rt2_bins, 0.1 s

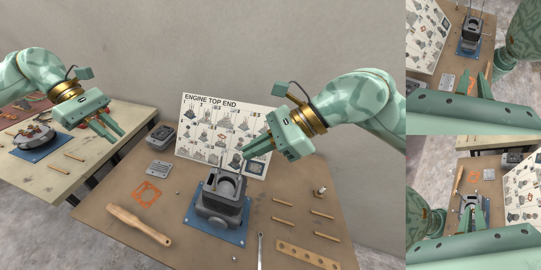R 425 -107 298, 8 67 -74, 100 -10 1, 9. L 480 230 302, -22 -63 -74, -94 33 0, 19. Base. Head 0 41. Camera 181 0 568, 75 0 -66, 0 -100 0

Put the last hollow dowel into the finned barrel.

0 128 128 127 128 128 128 255 128 128 128 128 128 128 211 128 128 128 128 128
